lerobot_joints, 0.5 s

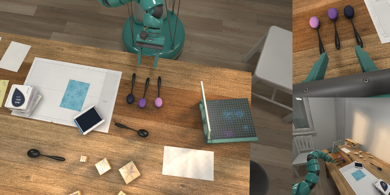R joints -7 6 31 36 41 -37 66, 639 -198 68, 63 -28 -73, -41 -91 0, 60. Torso joints 576. Camera 1060 -291 848, -33 7 -94, 22 98 -1
{"j1.pos": -7.0, "j2.pos": 5.6, "j3.pos": 31.2, "j4.pos": 36.1, "j5.pos": 40.7, "j6.pos": -37.3, "j7.pos": 66.3, "grip.pos": 55, "t1.pos": 576.1}

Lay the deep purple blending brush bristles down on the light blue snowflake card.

{"j1.pos": -19.6, "j2.pos": 2.8, "j3.pos": 29.8, "j4.pos": 31.6, "j5.pos": 18.7, "j6.pos": -32.4, "j7.pos": 64.0, "grip.pos": 35, "t1.pos": 576.0}
